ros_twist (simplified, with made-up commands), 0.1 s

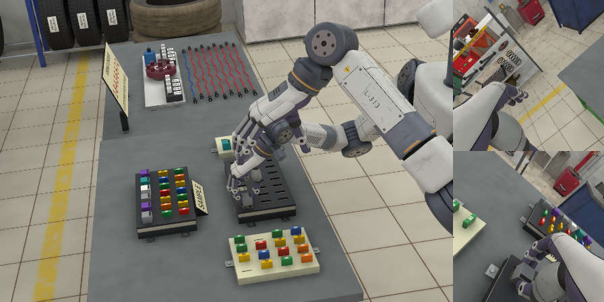R 550 -221 926, 0 0 -100, 99 12 0, 23, tips 15 28 124, 23 66 125, 6 65 125, -10 43 56, -22 42 51. L 501 304 1366, 0 0 -100, -100 0 0, 96, tips 15 12 123, 21 -106 124, 4 -106 125, -13 -107 122, -28 -104 102. Base. Camera 563 1287 1922, 2 -87 -49, -100 2 -8

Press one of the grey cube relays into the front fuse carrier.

right_twist: {linear: {x: 0.001, y: -0.001, z: -0.018}, angular: {x: 0.00, y: 0.00, z: 0.00}}
right_gripper: {position: 0.008}
right_thumb: {thumb_x: 0.000, thumb_y: 0.000, thumb_z: 0.000}
right_index: {index_x: 0.000, index_y: 0.000, index_z: 0.000}
right_middle: {middle_x: 0.000, middle_y: 0.000, middle_z: 0.000}
right_ring: {ring_x: 0.000, ring_y: 0.000, ring_z: 0.000}
right_little: {little_x: 0.000, little_y: 0.000, little_z: 0.000}
left_twist: {linear: {x: 0.000, y: 0.000, z: 0.000}, angular: {x: 0.00, y: 0.00, z: 0.00}}
left_gripper: {position: 0.096}
left_thumb: {thumb_x: 0.000, thumb_y: 0.000, thumb_z: 0.000}
left_index: {index_x: 0.000, index_y: 0.000, index_z: 0.000}
left_middle: {middle_x: 0.000, middle_y: 0.000, middle_z: 0.000}
left_ring: {ring_x: 0.000, ring_y: 0.000, ring_z: 0.000}
left_little: {little_x: 0.000, little_y: 0.000, little_z: 0.000}
cmd_vel: {linear: {x: 0.000, y: 0.000}, angular: {z: 0.00}}
